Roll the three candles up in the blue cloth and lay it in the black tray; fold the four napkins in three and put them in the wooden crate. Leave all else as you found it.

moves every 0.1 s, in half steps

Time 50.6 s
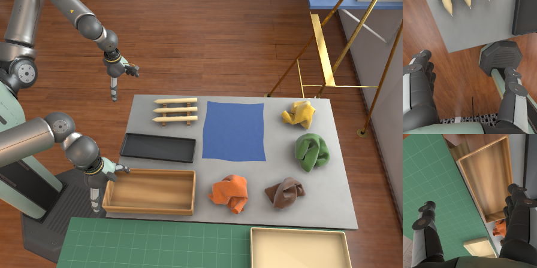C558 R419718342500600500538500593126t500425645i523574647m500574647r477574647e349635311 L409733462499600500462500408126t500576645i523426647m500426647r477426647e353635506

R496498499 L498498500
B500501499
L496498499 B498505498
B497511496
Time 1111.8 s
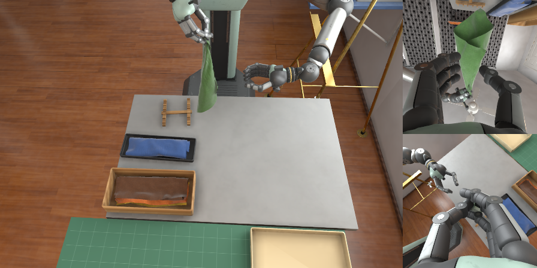C558 R497666452554575462437506423000t500498643i523492643m500511650r477495643e425621554 L538721455401511499501500400033t500526645i523475646m500475646r477475646e641697533

R496500502492484499500
R496500500490480499500
R496500502490478499500
R496500502490476497500
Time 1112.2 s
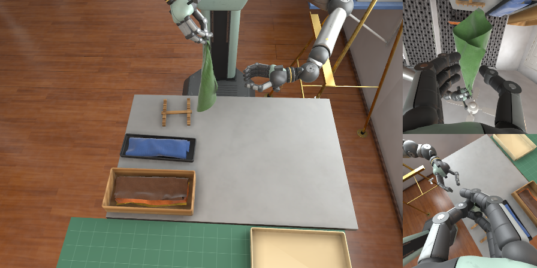C558 R496666452559573465449501414000t500498643i523492643m500511650r477495643e422623553 L538721455401511499501500400033t500526645i523475646m500475646r477475646e641697533

R496500502490474497500
R494500502488474497500
R494500502488474497500
R496498502486474497500
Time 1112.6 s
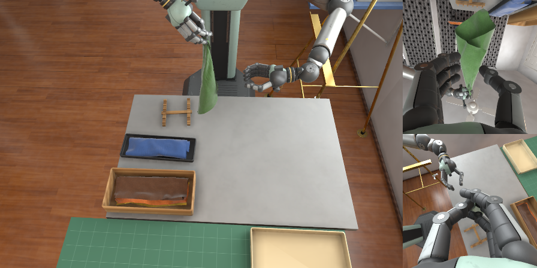C558 R496666452567569472466494406000t500499643i523492643m500511651r477495643e419626551 L538721455401511499501500400033t500526645i523475646m500475646r477475646e641697533

R496498502486474495500
R496500502486474495500
R496500502486476495500
R498500502485476493500
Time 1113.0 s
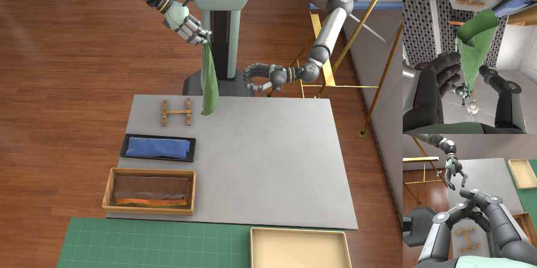C558 R496666452574564478484484403000t500499643i523492643m500512651r477495643e417630549 L538721455401511499501500400033t500526645i523475646m500475646r477475646e641697533

R498500502485476493500
R496500500485478493500
R496500500485480493500
R496502502486482495500
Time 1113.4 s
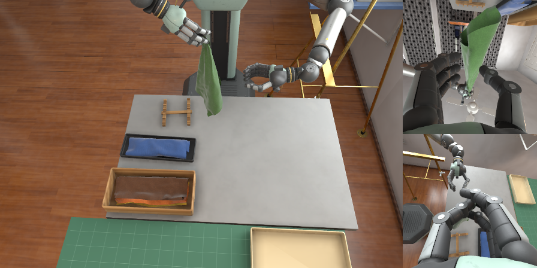C558 R495666452580558484499474404000t500499643i523492643m500512651r477495643e416633546 L538721455401511499501500400033t500526645i523475646m500475646r477475646e641697533

R498500504490486495500
R498498502492490497500
R498498502496494498500
hold
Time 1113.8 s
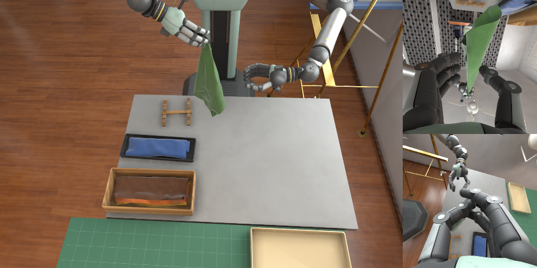C558 R495666452582556487507468406000t500500643i523492643m500512651r477495643e416634545 L538721455401511499501500400033t500526645i523475646m500475646r477475646e641697533

hold
hold
hold
hold
